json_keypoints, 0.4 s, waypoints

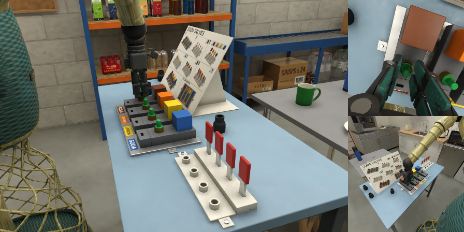R 564 -44 73, 0 -1 -100, 4 -100 1, 26. Base. Camera 445 -998 405, 23 88 -42, 96 -27 -4
{"arm": {"points": [563.6, -43.8, 193.1, 563.3, -21.8, 72.9, 565.1, -67.2, 73.2]}, "base": [0.0, 0.0, 0.000]}

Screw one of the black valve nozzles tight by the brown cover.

{"arm": {"points": [572.3, -13.8, 231.3, 559.3, 12.8, 111.1, 587.1, -40.9, 111.4]}}
